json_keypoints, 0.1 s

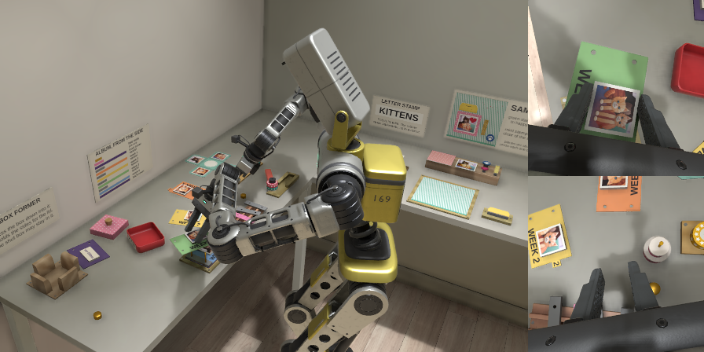R 405 -272 101, 55 -8 -83, -14 -99 0, 30. L 467 62 101, 44 37 -82, 65 -76 0, 54. Base. Camera 142 1226 1007, 9 -86 -50, -99 -11 3
{"right": {"points": [338.5, -262.4, 201.0, 408.2, -247.0, 101.5, 401.4, -296.1, 101.4]}, "left": {"points": [415.0, 16.9, 198.8, 491.5, 33.7, 100.7, 443.2, 89.9, 100.6]}, "base": [0.0, 0.0, 0.000]}

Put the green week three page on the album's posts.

{"right": {"points": [338.5, -262.5, 201.4, 408.3, -247.0, 101.9, 401.5, -296.1, 101.8]}, "left": {"points": [406.2, -12.6, 199.3, 477.5, 17.6, 100.8, 421.7, 63.1, 100.7]}}
